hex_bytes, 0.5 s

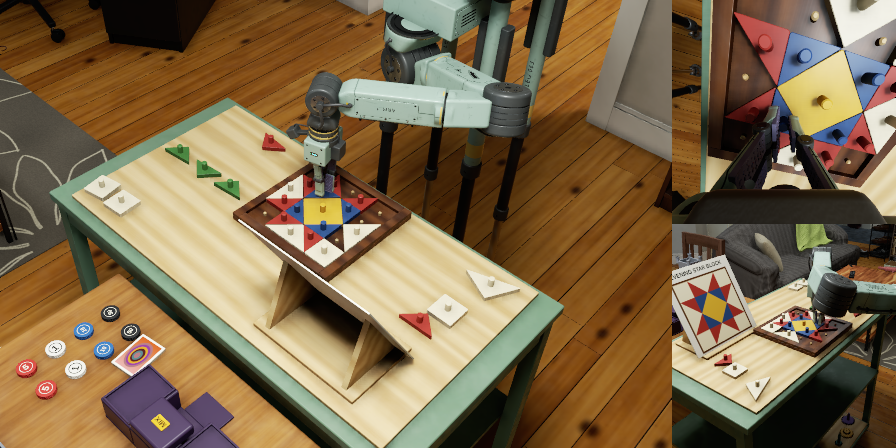R 4 1158 1337, 0 100 0, -46 0 -89, 10. Base. Camera 2038, 2 69 72, 100 -3 0

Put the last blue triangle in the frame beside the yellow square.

8007FF820800800800F1C800800800
